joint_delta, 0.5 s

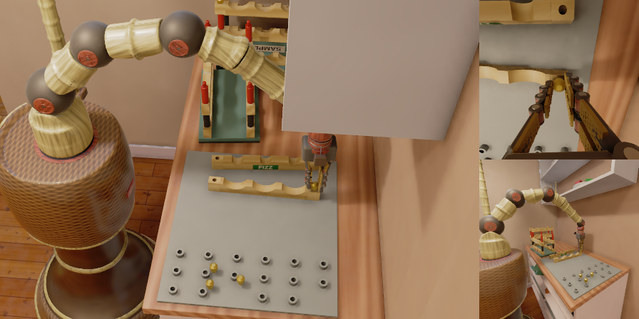R joints -5 41 25 62 0 50 83, 755 65 80, 1 0 -100, 98 21 1, 20. Torso joints 237. Base. Camera 780 -1079 1484, -14 64 -76, 98 21 -1

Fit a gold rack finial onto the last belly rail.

R501522503490504496497480
